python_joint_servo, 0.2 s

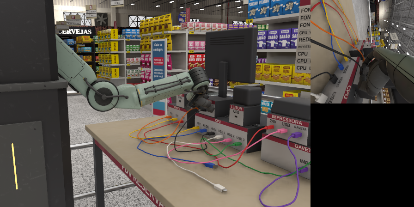R joints 100 37 66 54 -70 -117, 120 -757 131, 10 -73 -68, 99 1 13, 6, tips 18 37 129, 26 71 131, 8 54 75, -13 52 67. Torso joints 654. Base. Camera -869 -14 382, 88 -44 -18, -45 -89 -1
arm.servo_j([1.743, 0.639, 1.157, 0.944, -1.225, -2.048])
arm.gripper.move(0.006)
arm.move_thumb(0.018, 0.037, 0.129)
arm.move_index(0.026, 0.071, 0.131)
arm.move_middle(0.008, 0.054, 0.075)
arm.move_ring(-0.013, 0.052, 0.067)
torso.move(0.654)
base.move(0.000, 0.000, 0.000)

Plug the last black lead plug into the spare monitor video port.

arm.servo_j([1.745, 0.643, 1.137, 0.960, -1.207, -2.075])
arm.gripper.move(0.000)
arm.move_thumb(0.021, 0.058, 0.118)
arm.move_index(0.028, 0.049, 0.117)
arm.move_ring(-0.014, 0.052, 0.067)
